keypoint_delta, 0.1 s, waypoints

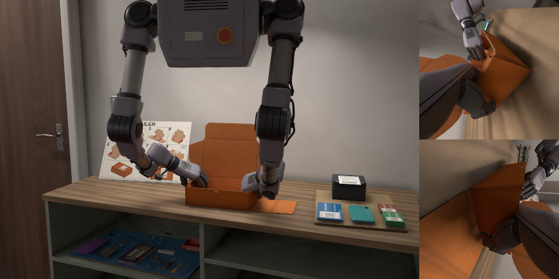R 174 477 1494, 31 64 70, -94 10 33, 0, tips 14 36 124, 21 48 125, 5 50 124, -11 49 122, -28 48 109. L -57 465 1553, 25 86 45, -95 14 26, 25, tips 13 -31 123, 23 -72 125, 5 -70 125, -13 -68 122, -32 -66 109. Base. Camera 498, 0 17 99, 100 1 0

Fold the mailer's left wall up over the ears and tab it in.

R496511493497499504488497506t505530487i499486493m500494497r500496498l500500500 L498501501523496493480502505t504472489i499517495m500510498r500504499l500501500 B500500500
